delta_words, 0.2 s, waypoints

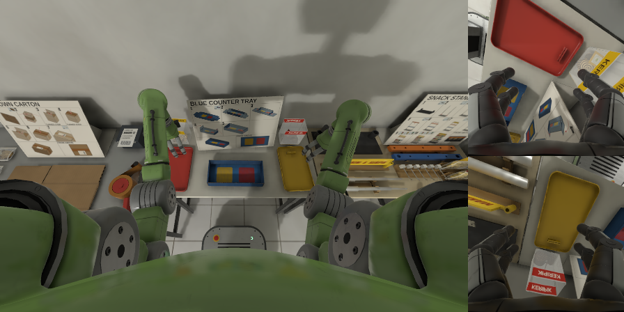R 372 651 363, 0 100 0, -94 0 -33, 100, tips 18 -58 147, 18 58 147, -18 58 146, -18 -58 147. L -261 648 409, 1 100 0, -42 1 91, 100, tips 19 58 146, 18 -58 146, -18 -57 147, -18 58 146. Base. Head 0 62. Camera 813, 0 88 47, 100 0 0

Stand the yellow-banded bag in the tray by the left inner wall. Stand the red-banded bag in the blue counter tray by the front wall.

R left 13 up 1 away 16 ccw 17 open 1t500500501i500500500m500500501r500500500 L left 29 away 21 cw 17 tipleft 1 close 1t500499500i500500500m500500500r500500500 B500500500
